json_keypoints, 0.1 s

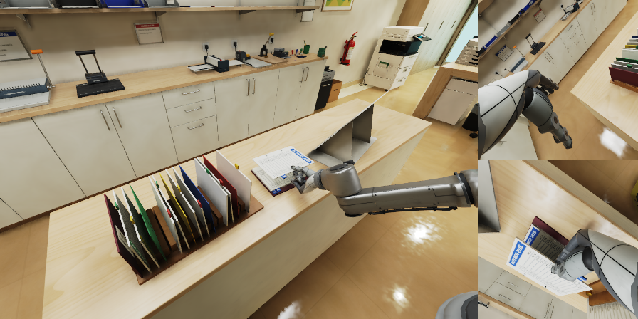R 658 -370 75, 97 25 -7, -7 -3 -100, 0, tips 18 45 134, 18 58 135, 7 49 68, -11 47 60. L 429 499 378, 0 0 -100, -100 -1 0, 104, tips 9 10 133, 25 -112 135, 6 -113 135, -11 -113 131. Base. Head -14 38. Camera 137 -20 587, 76 -19 -62, -24 -97 0
{"right": {"points": [542.1, -399.9, 83.7, 658.7, -369.8, 85.0, 657.4, -370.4, 65.0], "thumb": [17.7, 45.4, 133.8], "index": [17.7, 58.4, 134.9], "middle": [7.2, 48.5, 67.6], "ring": [-10.7, 47.1, 59.9]}, "left": {"points": [429.6, 499.1, 498.0, 367.4, 498.6, 378.2, 491.1, 499.2, 377.8], "thumb": [8.8, 10.0, 133.1], "index": [24.9, -112.4, 134.9], "middle": [6.5, -112.6, 135.3], "ring": [-11.3, -113.2, 131.3]}, "base": [0.0, 0.0, 0.000], "head": [-0.243, 0.662]}

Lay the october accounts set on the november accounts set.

{"right": {"points": [542.8, -400.6, 81.4, 659.4, -370.5, 82.2, 658.0, -371.3, 62.1], "thumb": [22.7, 85.3, 110.8], "index": [26.6, 18.5, 109.0], "middle": [7.2, 48.4, 67.9], "ring": [-10.7, 46.5, 60.2]}, "left": {"points": [429.7, 499.1, 498.0, 367.5, 498.5, 378.2, 491.2, 499.2, 377.8]}, "base": [0.1, 0.0, 0.000]}
